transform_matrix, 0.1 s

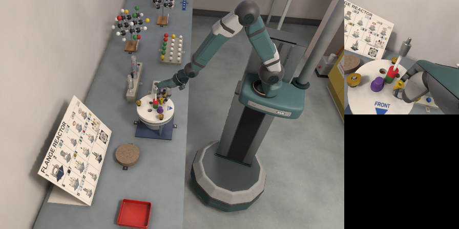R 250 -481 174, 28 -4 -96, -2 -100 4, 7, tips 16 31 124, 15 61 125, 7 45 63. Base. Camera 1177 -126 1173, -64 -20 -74, -35 93 5
matrix: 0.960 -0.019 0.281 0.250 -0.006 -0.999 -0.044 -0.481 0.281 0.040 -0.959 0.174; gripper: 0.007; thumb: 0.016 0.031 0.124; index: 0.015 0.061 0.125; middle: 0.007 0.045 0.063
base: 0.000 0.000 0.000

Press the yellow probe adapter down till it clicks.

matrix: 0.959 -0.021 0.281 0.250 -0.010 -0.999 -0.042 -0.481 0.282 0.037 -0.959 0.168; gripper: 0.000; thumb: 0.015 0.045 0.120; index: 0.018 0.046 0.121
